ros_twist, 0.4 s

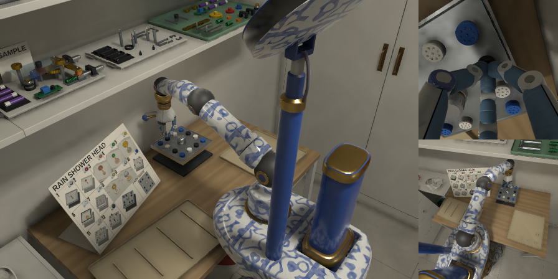R 680 -117 114, 2 0 -100, 55 -83 1, 0, tips 0 -7 147, 5 3 147, -6 3 147. Base. Camera -408 829 1118, 53 -61 -59, -76 -65 -2

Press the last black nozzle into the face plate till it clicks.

twist: {linear: {x: -0.001, y: 0.000, z: -0.016}, angular: {x: 0.00, y: 0.00, z: 0.00}}
gripper: {position: 0.000}
thumb: {thumb_x: 0.000, thumb_y: 0.000, thumb_z: 0.000}
index: {index_x: 0.000, index_y: 0.000, index_z: 0.000}
middle: {middle_x: 0.000, middle_y: 0.000, middle_z: 0.000}
cmd_vel: {linear: {x: 0.000, y: 0.000}, angular: {z: 0.000}}
